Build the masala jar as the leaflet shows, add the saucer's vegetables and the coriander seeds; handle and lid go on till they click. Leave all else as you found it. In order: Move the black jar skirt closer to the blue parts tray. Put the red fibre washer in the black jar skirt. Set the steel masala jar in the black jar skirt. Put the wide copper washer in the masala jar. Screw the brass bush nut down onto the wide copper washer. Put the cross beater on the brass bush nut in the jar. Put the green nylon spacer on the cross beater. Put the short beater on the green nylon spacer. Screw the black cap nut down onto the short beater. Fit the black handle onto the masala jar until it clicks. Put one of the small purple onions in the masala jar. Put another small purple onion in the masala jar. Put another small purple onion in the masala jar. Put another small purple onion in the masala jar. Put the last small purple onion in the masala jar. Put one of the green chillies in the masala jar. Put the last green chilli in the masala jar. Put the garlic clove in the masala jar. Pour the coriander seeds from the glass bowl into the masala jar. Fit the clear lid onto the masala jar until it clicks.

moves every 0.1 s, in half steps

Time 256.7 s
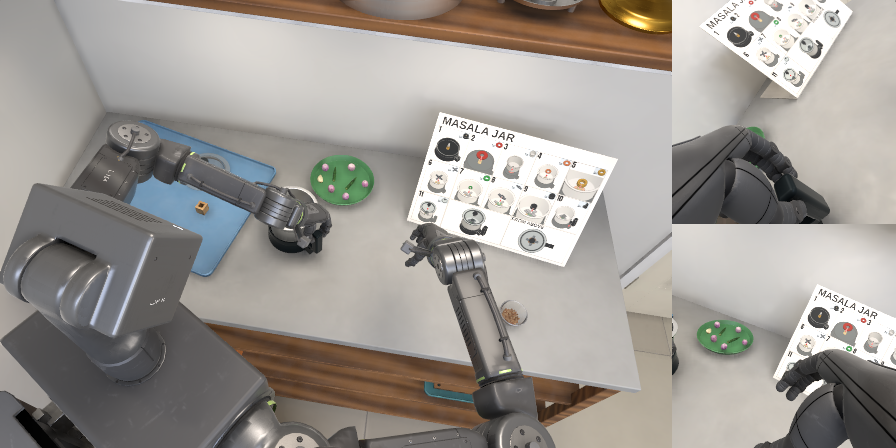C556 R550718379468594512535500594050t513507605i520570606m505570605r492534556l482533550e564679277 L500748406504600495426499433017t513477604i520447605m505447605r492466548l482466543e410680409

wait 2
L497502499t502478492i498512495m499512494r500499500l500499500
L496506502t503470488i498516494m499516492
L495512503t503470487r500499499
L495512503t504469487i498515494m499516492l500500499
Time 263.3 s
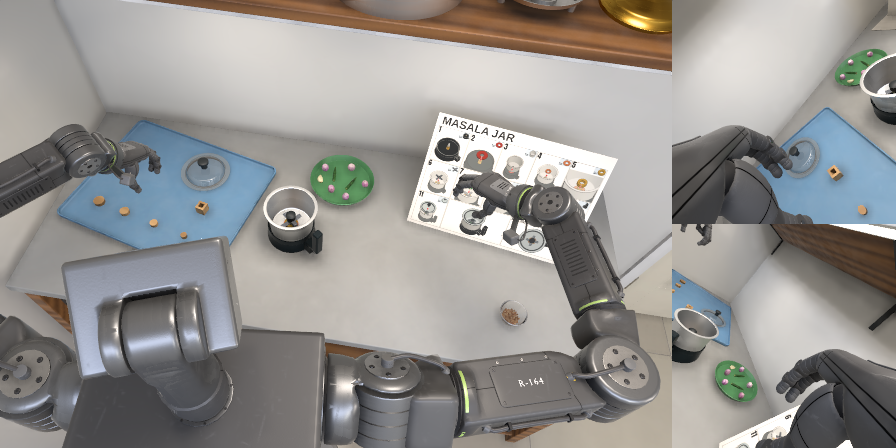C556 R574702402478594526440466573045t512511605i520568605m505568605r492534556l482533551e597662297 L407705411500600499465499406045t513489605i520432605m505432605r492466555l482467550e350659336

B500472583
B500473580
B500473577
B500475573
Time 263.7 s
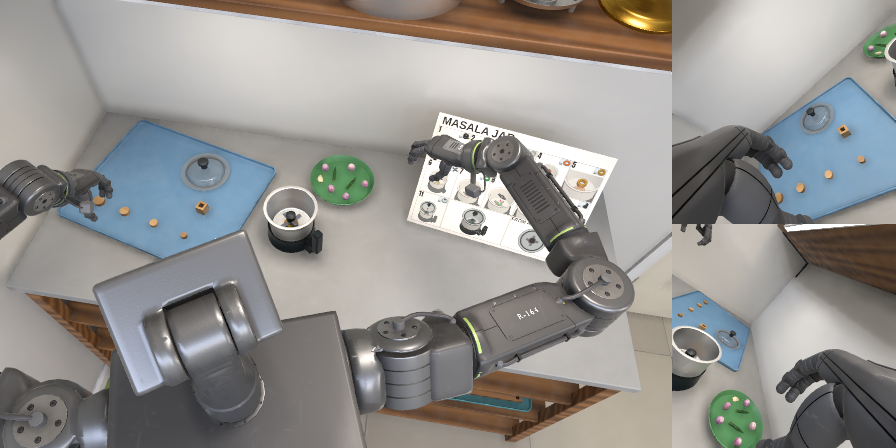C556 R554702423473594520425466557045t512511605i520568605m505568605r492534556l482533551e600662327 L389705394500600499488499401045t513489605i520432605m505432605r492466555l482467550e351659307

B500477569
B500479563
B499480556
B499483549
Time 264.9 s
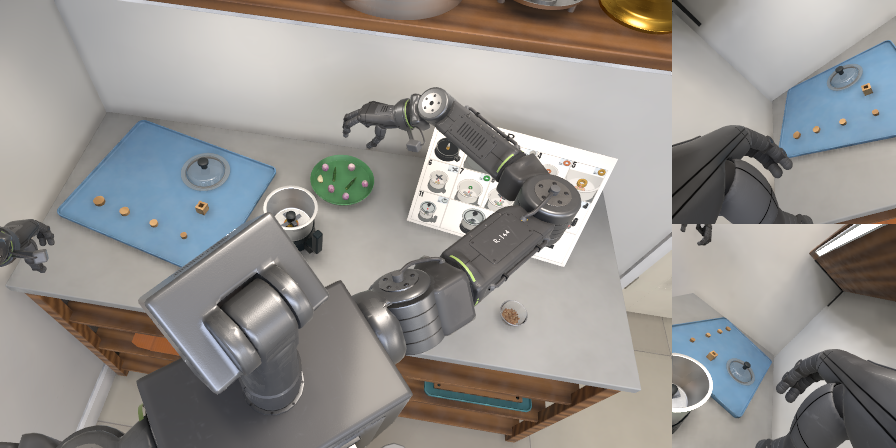C556 R522702442468594512412466534045t512511605i520568605m505568605r492534556l482533551e592662366 L373705367500600499516499401045t513489605i520432605m505432605r492466555l482467550e362659270

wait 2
R500504497 L500504497
R500514497e499518501 L500514497e500516503
R500530497e499534501 L500530497e500532503
R500546497e499550501 L500548497e500548503
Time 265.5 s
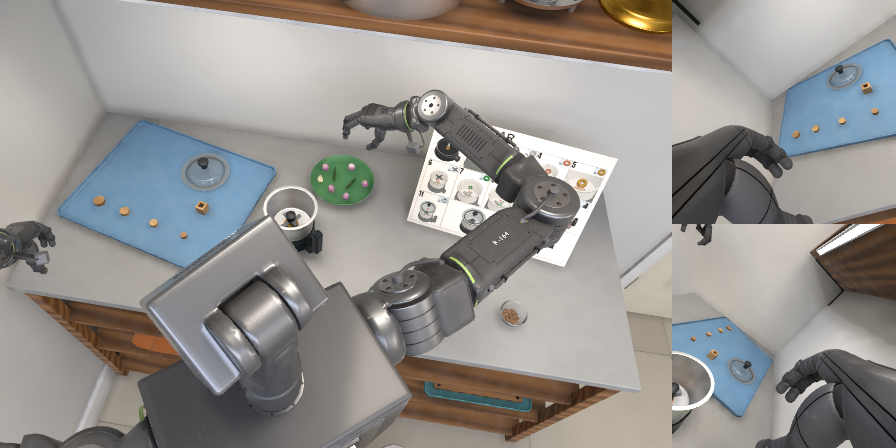C556 R522704442468594512412466534045t512511605i520568605m505568605r492534556l482533551e592664366 L372707367500600499516499401045t513489605i520432605m505432605r492466555l482467550e362661270

R500562497e497558503 L501562499e500558503
R500566497e497560503 L501566499e500560503
R500562497e497558503 L500562497e500560503
R501552499e499556501 L500554497e500554503
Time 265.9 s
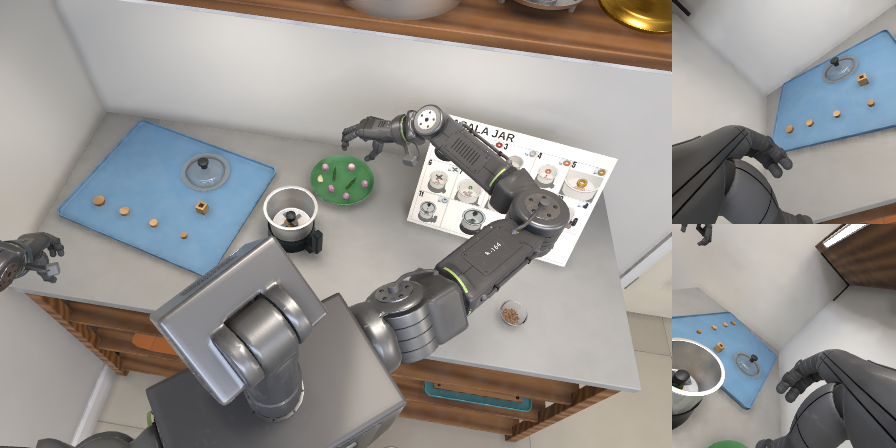C556 R522714442468594512412466534045t512511605i520568605m505568605r492534556l482533551e592673366 L373717368500600499516499401045t513489605i520432605m505432605r492466555l482467550e362670270

R501550499e499556501 L500552497e500554503
R500552497e499556501 L500552497e500554503
R500552497e499556501 L500552497e500554503
R500552497e499556501 L500550497e500554503
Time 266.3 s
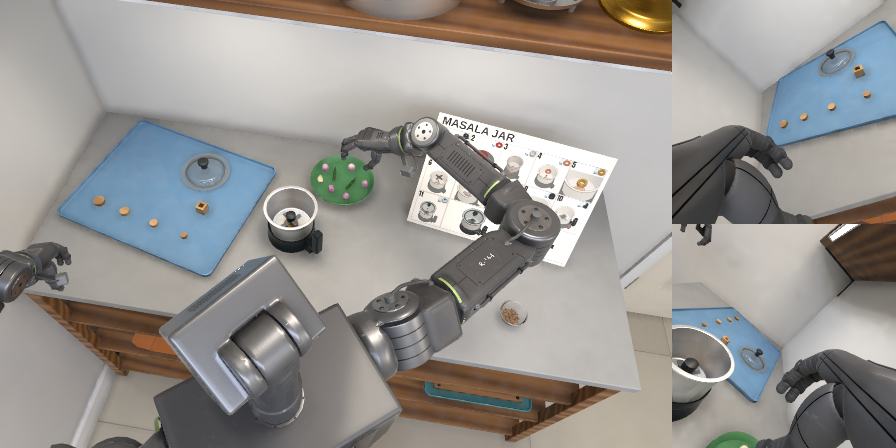C556 R522722442468594512412466534045t512511605i520568605m505568605r492534556l482533551e592682366 L373726367500600499516499401045t513489605i520432605m505432605r492466555l482467550e362678270

R500554497e499556501 L500554497e500554503
R500550497e499554501 L500550497e500554503
R500550497e499554501 L500550497e500552503
R500542497e499552501 L500544497e500550503
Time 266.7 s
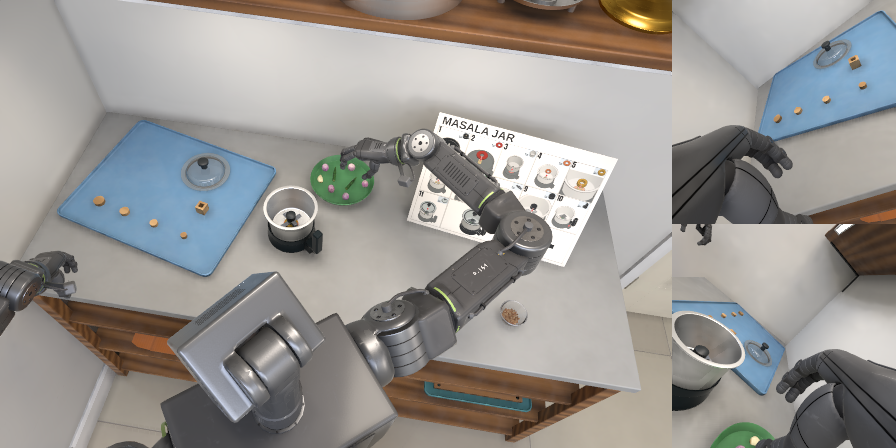C556 R522731442468594512412466534045t512511605i520568605m505568605r492534556l482533551e592690366 L372734367500600499516499401045t513489605i520432605m505432605r492466555l482467550e362687270

R500532497e499546501 L500532497e500542503
hold
hold
hold
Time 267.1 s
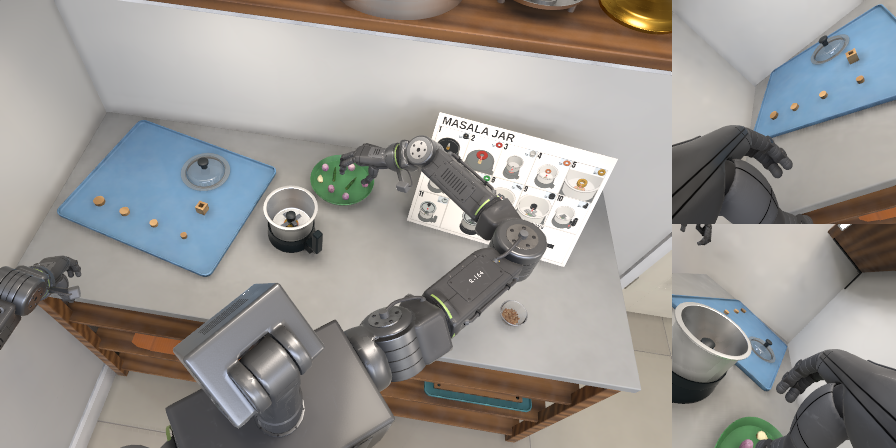C556 R522735442468594512412466534045t512511605i520568605m505568605r492534556l482533551e592695366 L372738367500600499516499401045t513489605i520432605m505432605r492466555l482467550e362692270

hold
R494500506498500496500t500502500i500498500m500498500
R486506517496500490500t500504499l500500499
R470532537492500479500t501510499i500495500m500495499r500500498l500500498
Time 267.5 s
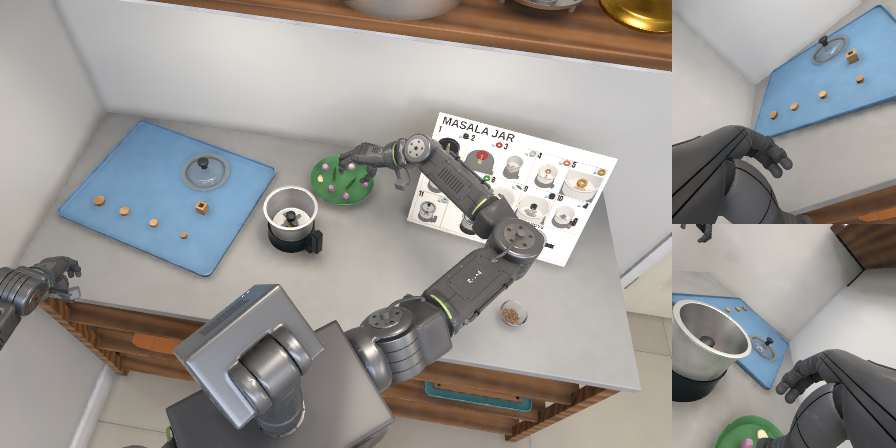C556 R521735443471595510411469534041t512513604i520566605m505566605r492534556l482533550e591697367 L372738367500600499516499401045t513489605i520432605m505432605r492466555l482467550e362692270

R456564555489500471500t500503500i500499500m500498500r500500499l500500499
R446590568488500463500t500498500m501500500r500501500e400556587
R442602572488500461500m500501500r500500501l500500501 L500500500
R446594565491502463500t500497500m500501500
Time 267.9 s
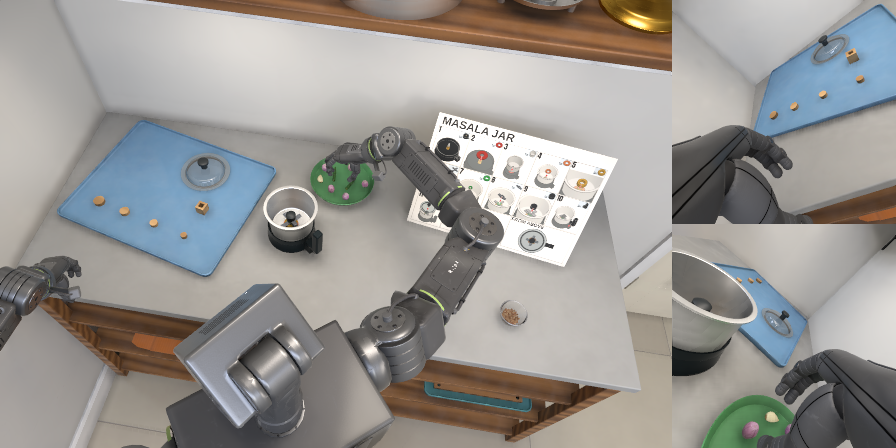C556 R514749454488599503407488535039t513514604i520566605m505565605r492534555l482533550e578705379 L372738368500600499516499401045t513489605i520432605m505432605r492466555l482467550e362692270

R454578553492502468500
R471550533
R485526516498500487500
hold
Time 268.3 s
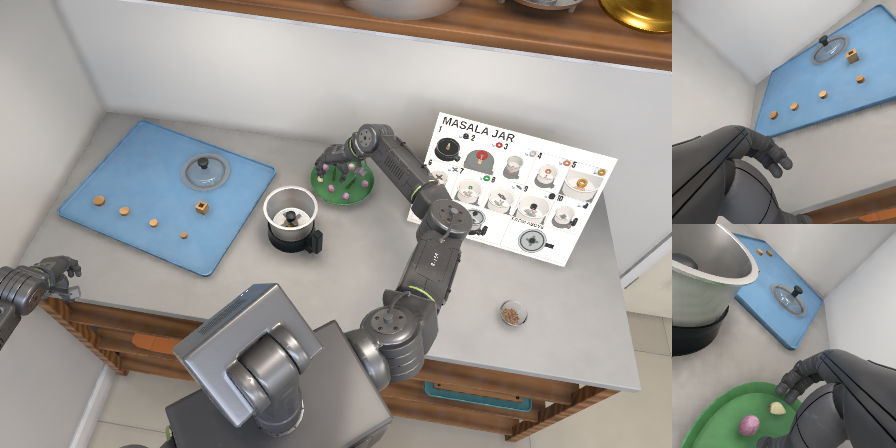C556 R510758459500600500407500536040t513513604i520566605m505565605r492534556l482533550e565709387 L372738368500600499516499401045t513489605i520432605m505432605r492466555l482467550e362692270

hold
hold
R500498500
hold
hold
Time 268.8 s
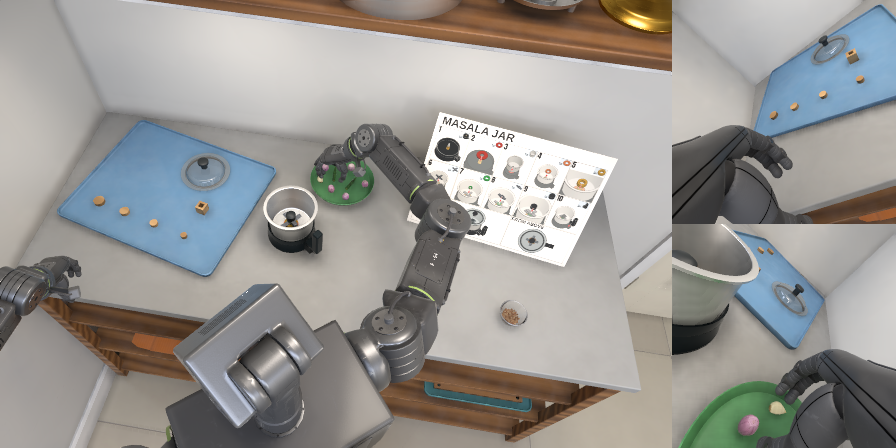C556 R509758460500600500407500536040t513513604i520566605m505565605r492534556l482533550e564709387 L372738367500600499516499401045t513489605i520432605m505432605r492466555l482467550e362692270

R501516493t500503500i500498500m500497500
R504536490t500505500i500495500m500495500
R504550487m500495500
R504552490t500504500i500495500m500495500
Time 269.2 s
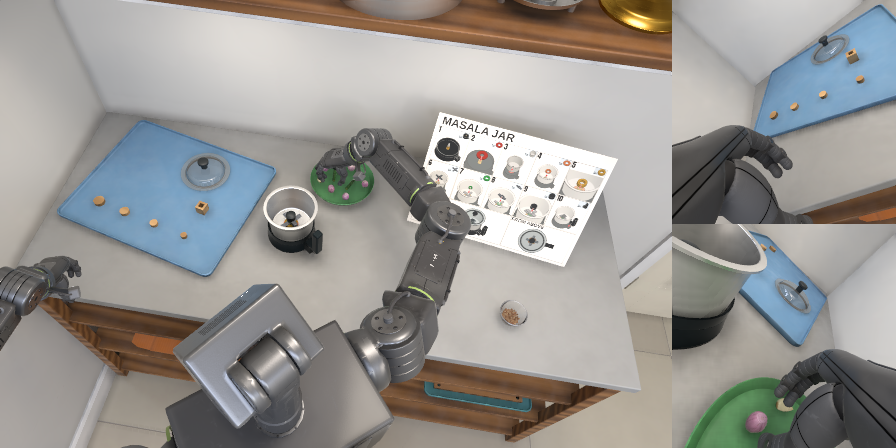C556 R510761459500600500407500536034t513516604i520563605m505562605r492534556l482533550e565711386 L372738367500600499516499401045t513489605i520432605m505432605r492466555l482467550e362692270

R501544493t500504500i500496500m500495500
R501534496i500496500m500495500
Rt500503500i500496500m500495500
Rt500504500i500496500m500495500
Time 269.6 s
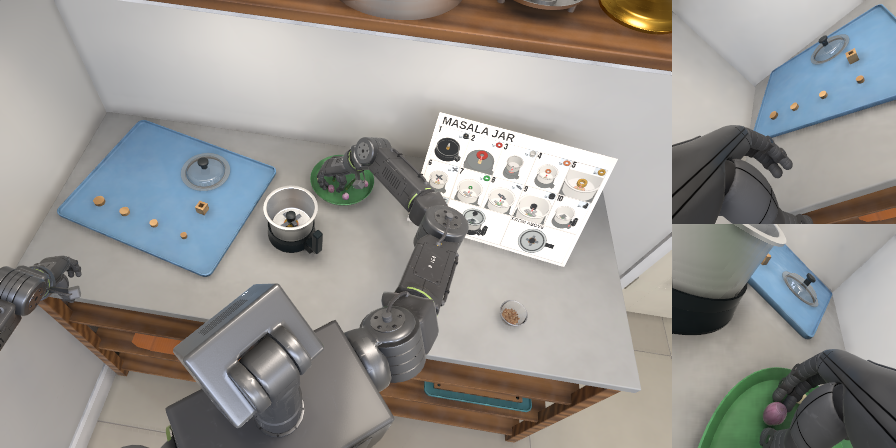C556 R510768458500600500407500536023t513520604i520557605m505555605r492534556l482533550e564713386 L372738368500600499516499401045t513489605i520432605m505432605r492466555l482467550e362692270

R500502497i500496500m500495500
Rt500504500i500496500m500495500
Rt500504500i500496500m500495500
Rt500504500i500495500m500495500
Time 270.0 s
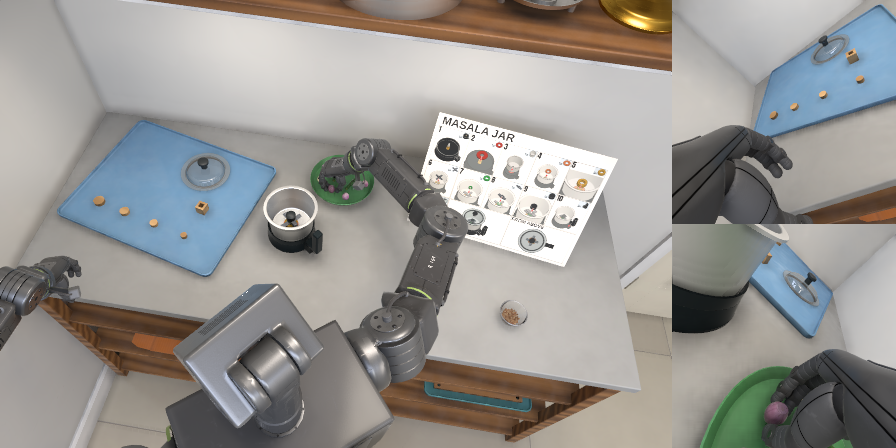C556 R510769458500600500407500536015t513524604i520553605m505550606r492534556l482533550e564714386 L372738367500600499516499401045t513489605i520432605m505432605r492466555l482467550e362692270

Rt500499500i500497500m500499500
Rt500504499i500499499m500498499
Rt501510497i499497498m500497497r500500498l501500498
Rt501514496i499496498m500495497
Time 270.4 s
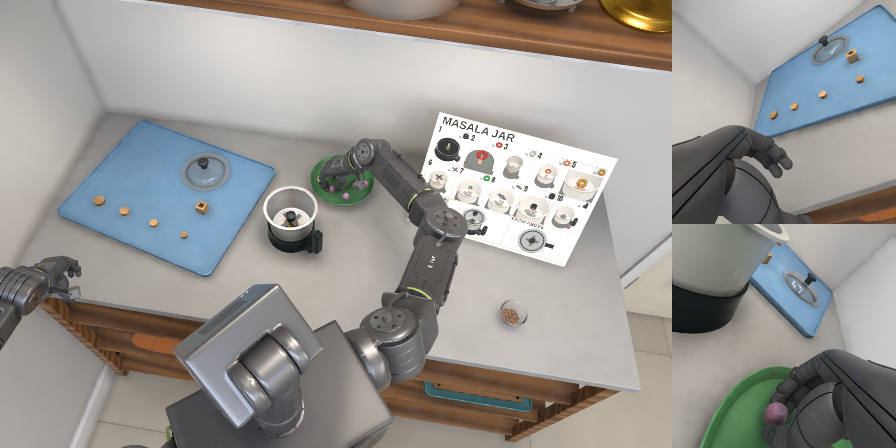C556 R510769458500600500407500536013t513524604i520552605m505548605r492534555l482533550e564714386 L372738367500600499516499401045t513489605i520432605m505432605r492466555l482467550e362692270

Rr500500497
Ri499494499l501500498
R501494499r500500498
R501476499t501510497r500500498l500500498
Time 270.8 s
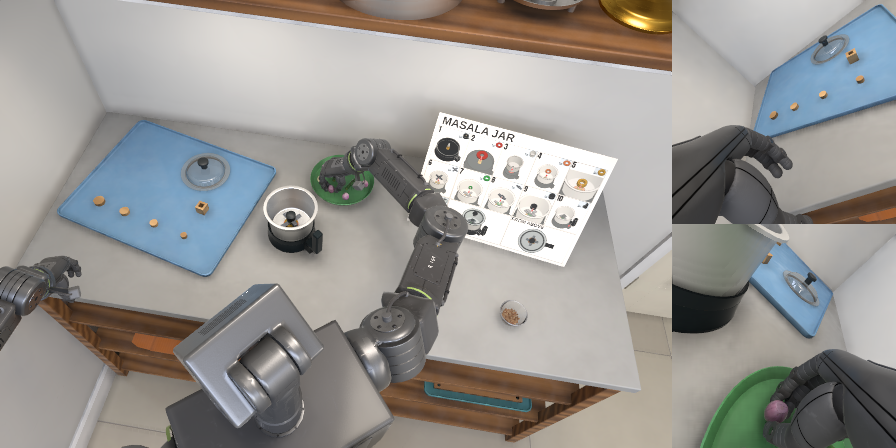C556 R510769458500600500407500536011t513526604i520552605m506548604r492533552l483533547e564714386 L372738367500600499516499401045t513489605i520432605m505432605r492466555l482467550e362692270

R500450497i499494498r500500498l500500498
R496418493
R490392482r500500498l500500498
R472384457
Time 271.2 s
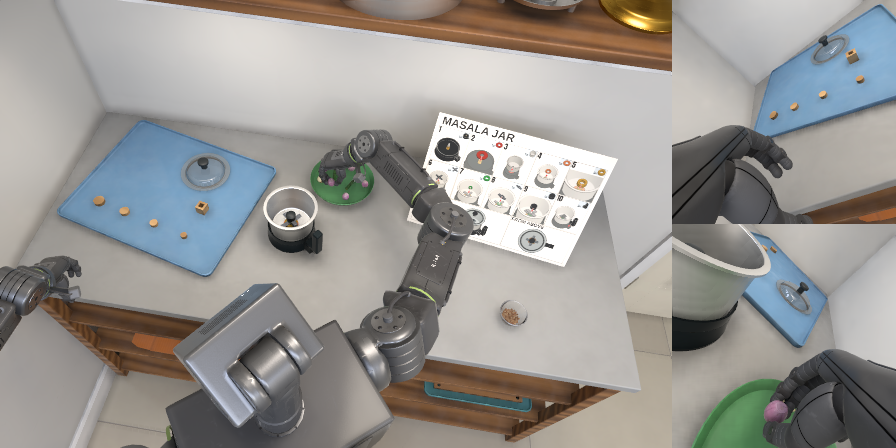C556 R509758457500600500407500536011t513526604i520552605m506548604r492533550l482533545e566710386 L372738368500600499516499401045t513489605i520432605m505432605r492466555l482467550e362692270

R452390429e535458489
R436400408m499496499r500501498l500501499e534460488
R427406397
R426408393
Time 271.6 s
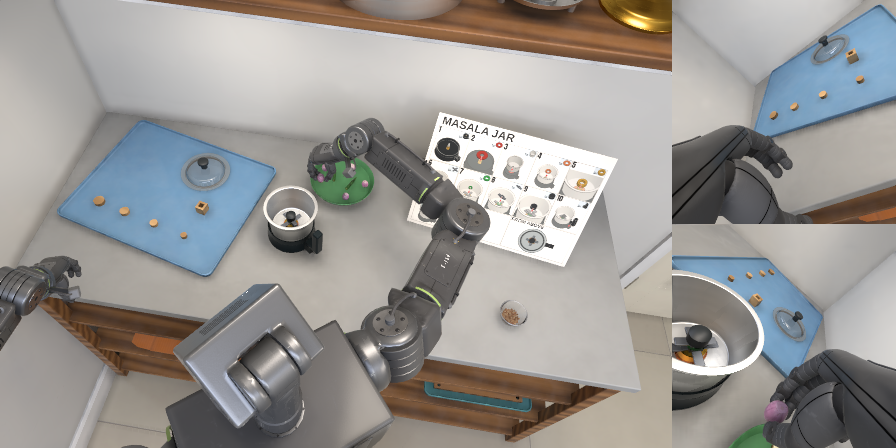C556 R502744448501600501407500536011t513526604i520552605m505548605r492534549l482533544e572703384 L372738367500600499516499401045t513489605i520432605m505432605r492466555l482467550e362692270

R424408391
R424410391
R426416393t500510497r499501499l500501499
R433458402
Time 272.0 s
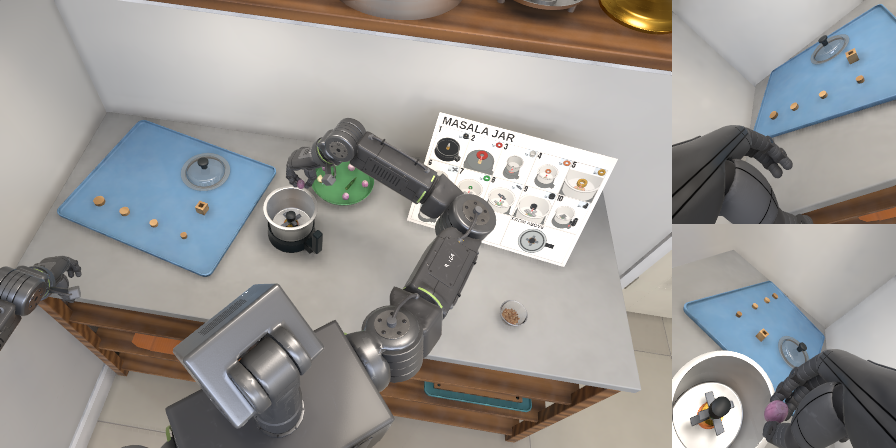C556 R489728429501600501407500536011t513526604i520552605m505547605r492534548l482534543e573699384 L372738367500600499516499401045t513489605i520432605m505432605r492466555l482467550e362692270

R443506418
R462552444
R480574469
R493562485
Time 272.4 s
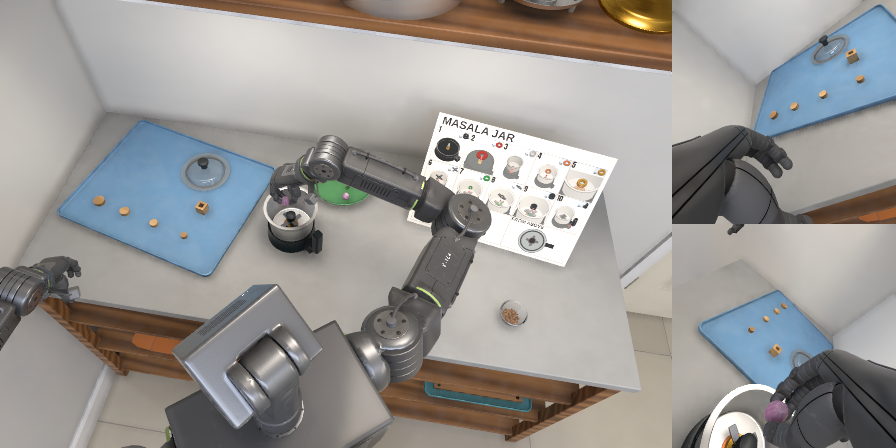C556 R482730419501600501407500536011t513526604i520552605m505547605r491535547l482535543e571701385 L372738367500600499516499401045t513489605i520432605m505432605r492466555l482467550e362692270

R498538493
hold
hold
hold
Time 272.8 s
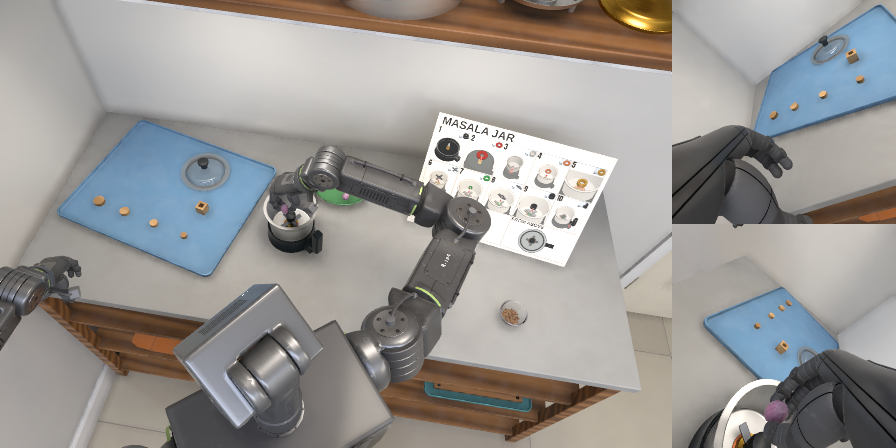C556 R481737418500600500407500536011t513526604i520552605m505547605r491535547l482535543e572703384 L372738367500600499516499401045t513489605i520432605m505432605r492466555l482467550e362692270

hold
hold
hold
R501498499
R503498500
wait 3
R503522497
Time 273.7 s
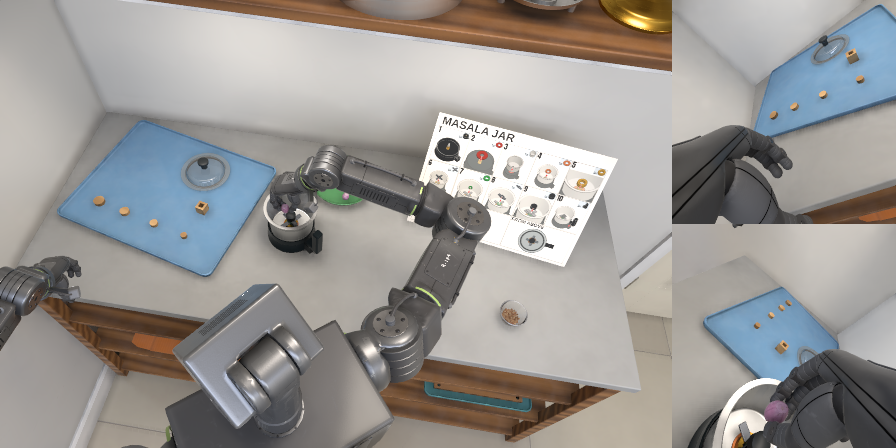C556 R481737418500600500407500536011t513526604i520552605m505547605r491535547l482535543e572703384 L372738367500600499516499401045t513489605i520432605m505432605r492466555l482467550e362692270

R504548498t500510497i499493498m500497499r500501500e503506497
R504570498
R504580498
R503580497
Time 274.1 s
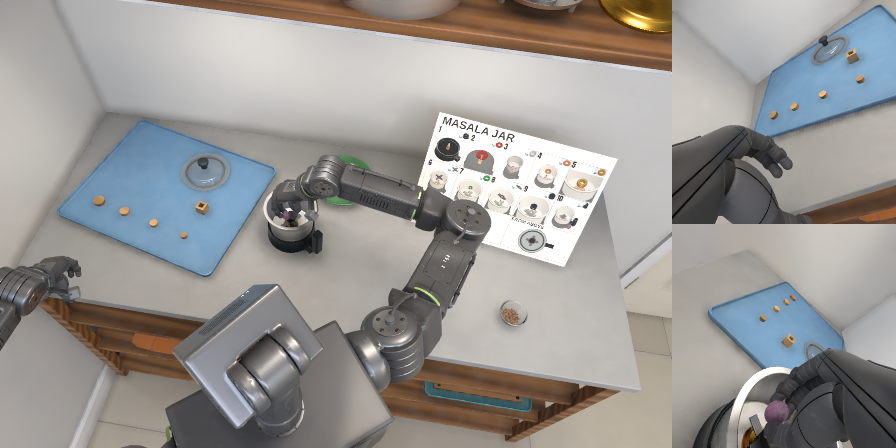C556 R482746418500600500407500536011t512526604i520552605m505547605r491536547l482535543e573705383 L372738367500600499516499401045t513489605i520432605m505432605r492466555l482467550e362692270

R503576497
R503554497
hold
Rt501508498i499494498m501498499
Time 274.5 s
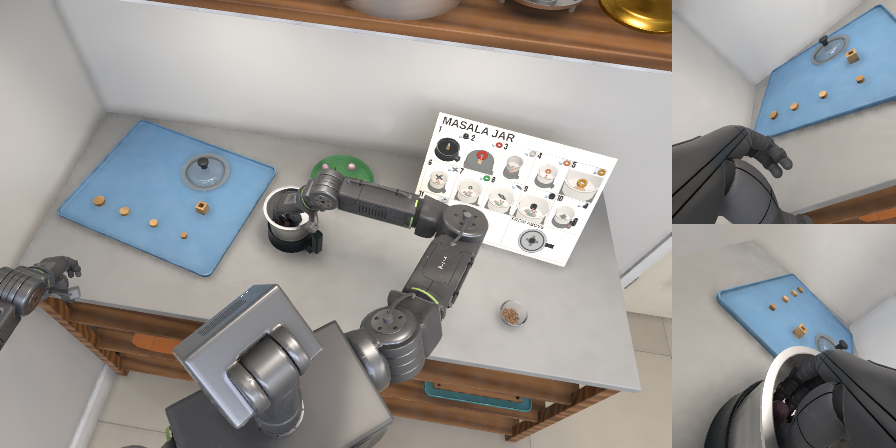C556 R482755418500600500407500536011t512526604i520552605m505548605r491536547l482535543e573708383 L372738367500600499516499401045t513489605i520432605m505432605r492466555l482467550e362692270

R501502499t500506498i499495498
hold
Rm500498499
Rt500505499i500496499m500499500
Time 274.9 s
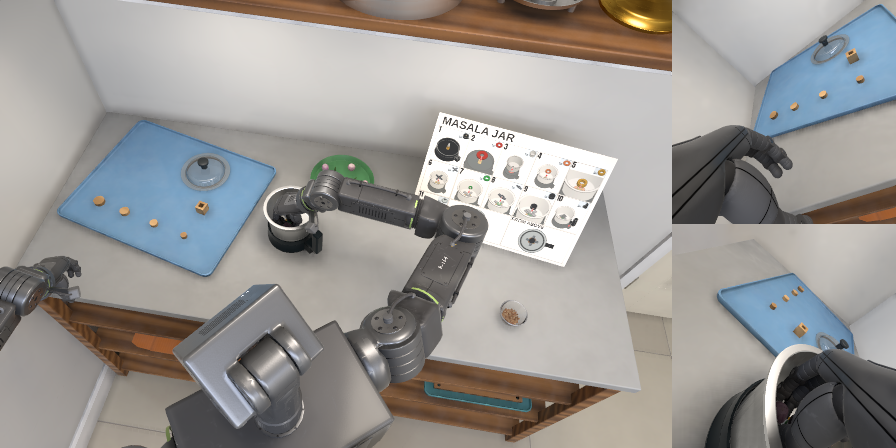C556 R482756418500600500407500536012t512525604i520551605m506548605r491536547l482535543e573708383 L372738367500600499516499401045t513489605i520432605m505432605r492466555l482467550e362692270

R501496499t500502500i500499500
R501492499t500499500i500501500m500501500
R501476499t500499500i499501500m500501500
R501456499t500498500i500502500m500502500
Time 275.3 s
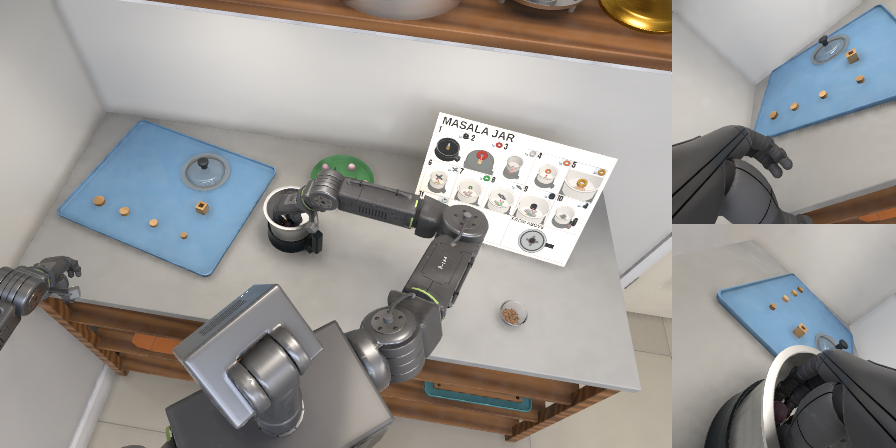C556 R482755418500600500407500536014t512524604i520553605m506549605r491536547l482535543e573707383 L372738367500600499516499401045t513489605i520432605m505432605r492466555l482467550e362692270

R500426500t500498500i500503500m500503500
R503402503t500495500i500506500m500507500r500499501l500500501
R522394518500498500500t500496500i500505500m500509500r500498503
R546404539500494500500t500498500r500499505l500498504
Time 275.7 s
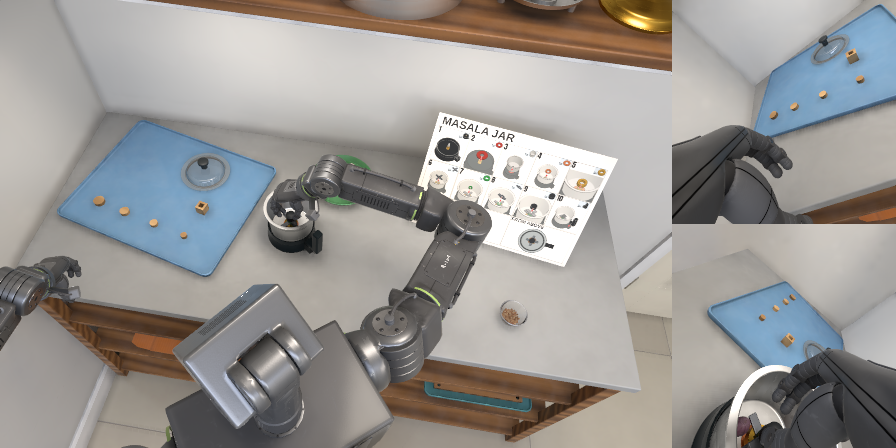C556 R482742419500600500407500536024t512520604i520558605m506555605r491535548l481535543e573704383 L372738367500600499516499401045t513489605i520432605m505432605r492466555l482467550e362692270

R575442563500490500500r500499503l500499503
R595480583500486500500r500500502l501499505
R608508595500486500500r500500502
R614522601500486500500l501499503
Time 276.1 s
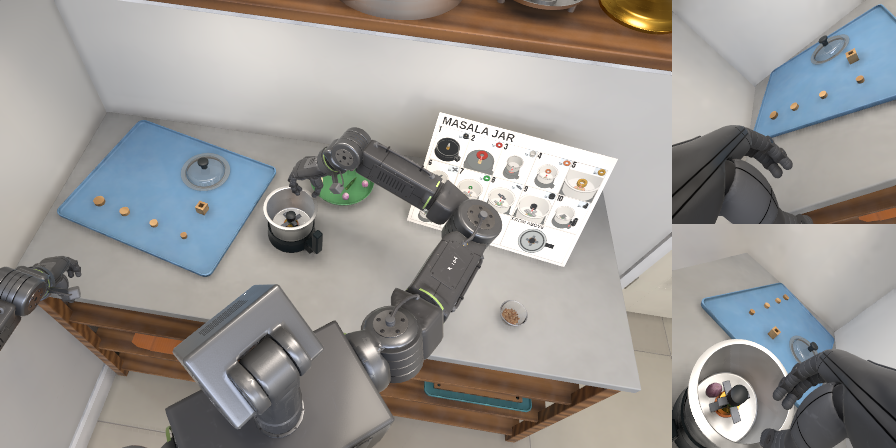C556 R493735429500600500405500530027t512520604i520559605m506559605r491534552l482533547e576701381 L372738367500600499516499401045t513489605i520432605m505432605r492466555l482467550e362692270

R617528601500486500500r500500502l500500501
R614534598500486500500r500500502l500500501e485506510
R598556586500488500500l500500501e478512512
R579580568501490499500r500500502
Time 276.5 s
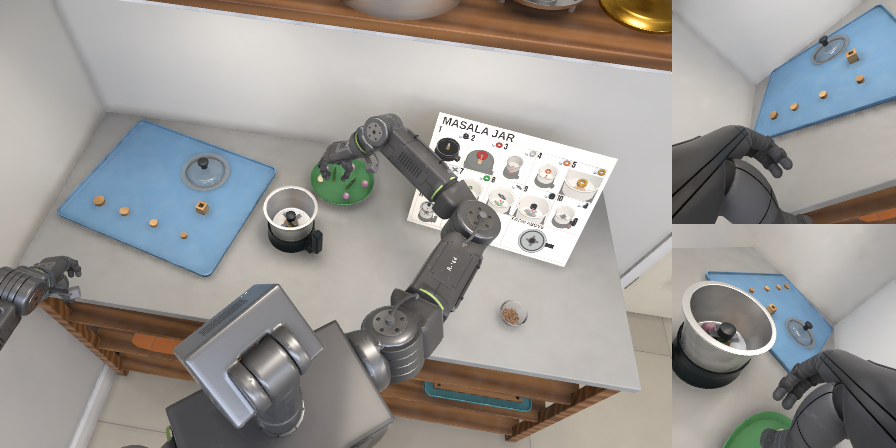C556 R511740445500600499403500523027t512520604i520559605m506559606r492534554l482533550e575702382 L372738367500600499516499401045t513489605i520432605m505432605r492466555l482467550e362692270

R550598543
R527598521
R511572505
R504540498
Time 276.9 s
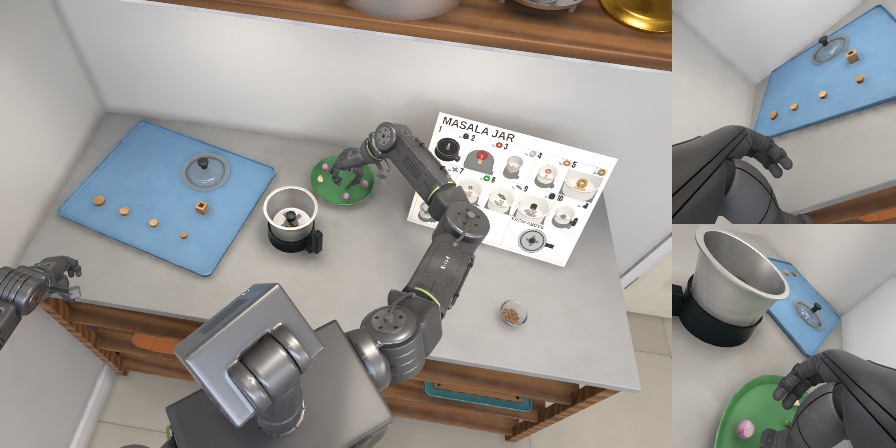C556 R519756453500600499402500519027t512520604i520559605m506559606r492534556l482533550e572707383 L372738368500600499516499401045t513489605i520432605m505432605r492466555l482467550e362692270

R500516497
hold
hold
hold
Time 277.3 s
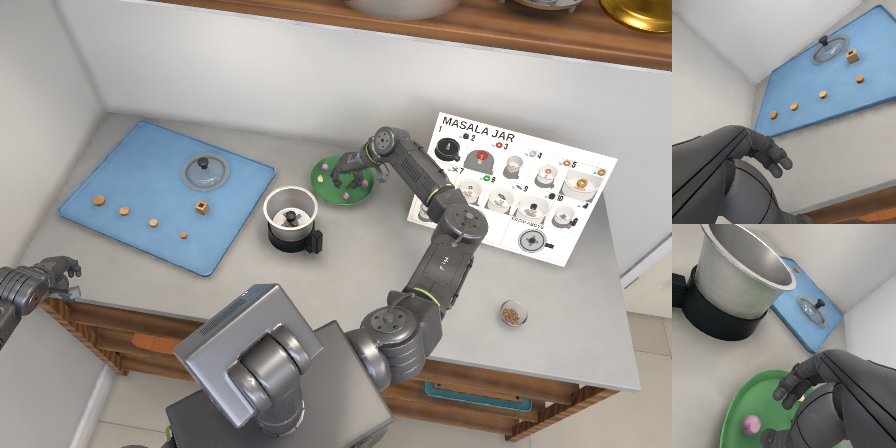C556 R519758453500600500402501520027t512520604i520559605m506559606r492534556l482533550e572708383 L372738368500600499516499401045t513489605i520432605m505432605r492466555l482467550e362692270

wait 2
R503526497
R503552497
R503564497
R503558497
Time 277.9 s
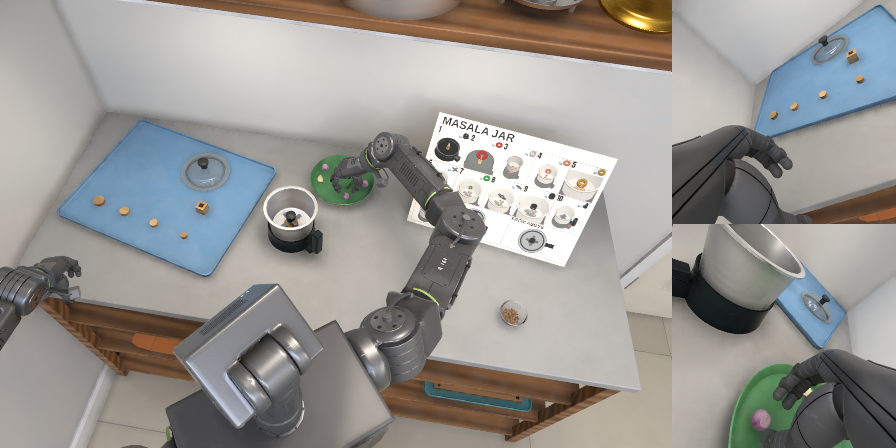C556 R520764452500600500402501520027t512520604i520559605m506559606r492534556l482533550e571710383 L372738367500600499516499401045t513489605i520432605m505432605r492466555l482467550e362692270

R501536499
hold
hold
hold
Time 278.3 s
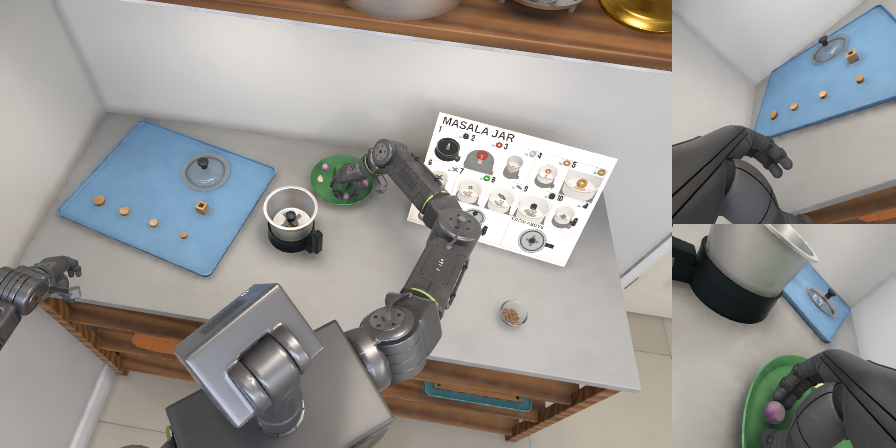C556 R520769453500600500402500520027t512520604i520559605m506559606r492534556l482533550e570712383 L372738367500600499516499401045t513489605i520432605m505432605r492466555l482467550e362692270

hold
R500500497t500504500i500495500m500494500
hold
Rt500504500i500495500m500494500
R501500499t500504500i500495500m500494500
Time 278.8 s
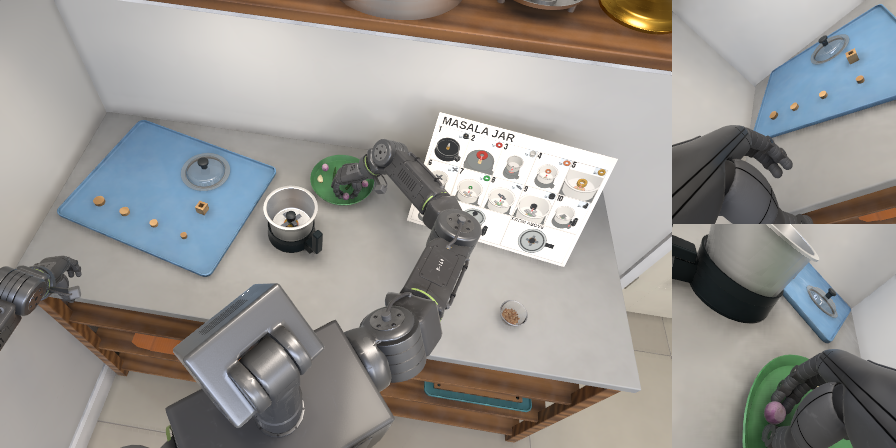C556 R520769452500600500402501520017t512524604i520554605m506553606r492534556l482533550e570712383 L372738367500600499516499401045t513489605i520432605m505432605r492466555l482467550e362692270

Ri500495500m500494500
Rt500503500i500495500m500494500
Rt500499500i500500499m500494500
Rt501502499i500498499m500498499
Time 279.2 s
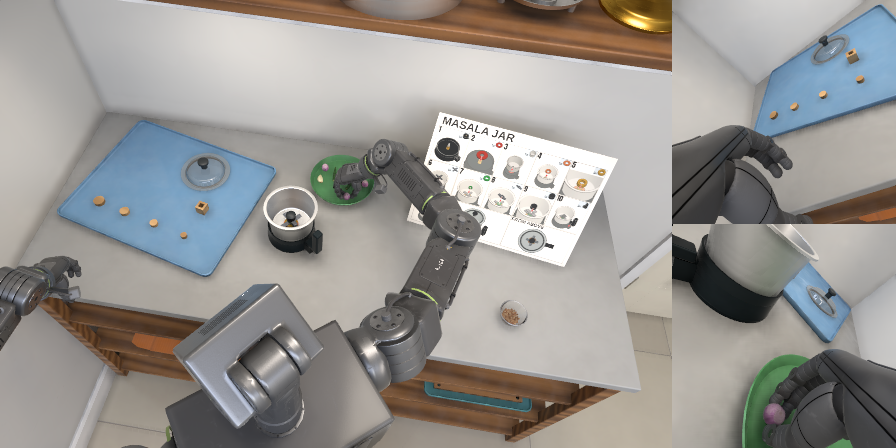C556 R520769453500600500402500520013t512523605i520551605m506547606r492534556l482533550e570712383 L372738367500600499516499401045t513489605i520432605m505432605r492466555l482467550e362692270

Rt501508498i499496499m499498498r500500499l500500499
Rt501513497i499494499m499498498r500500497l501500498
Rt501509498i499495499
R500498497i499494498m500497499l501500498
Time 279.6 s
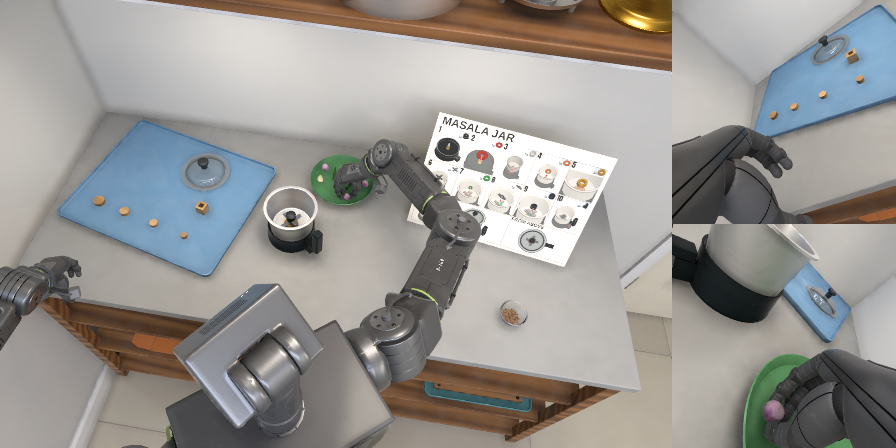C556 R520769453500600500402500520009t512527604i520552606m505545604r492534553l482533549e570712383 L372738367500600499516499401045t513489605i520432605m505432605r492466555l482467550e362692270

Ri499493498r500500498l500500498
Rm500498499r500500498
R500494497r500500498l500500498
R500474497
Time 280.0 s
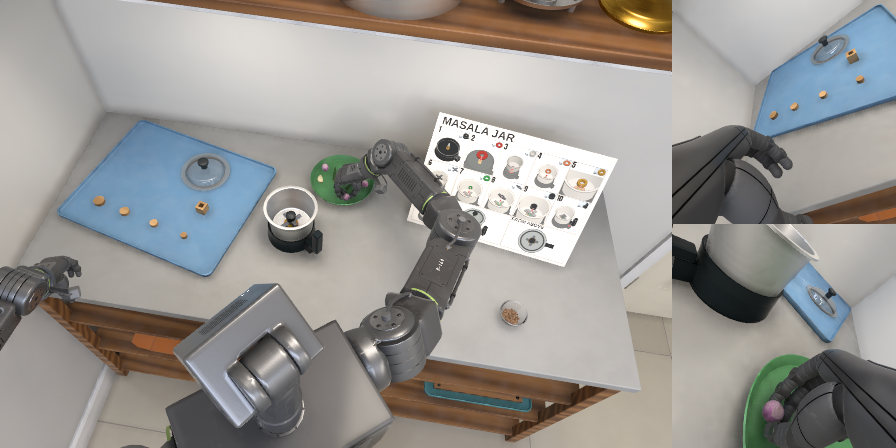C556 R520769452501600500402501520008t512527604i520551606m505544604r492534551l482533546e570712383 L372738368500600499516499401045t513489605i520432605m505432605r492466555l482467550e362692270

R498446496m501500500r500500498l501501498
R491410489t501503499i499494498l500501498
R478386479r500501499l500501499
R452382454t502505499m499499500e527454492
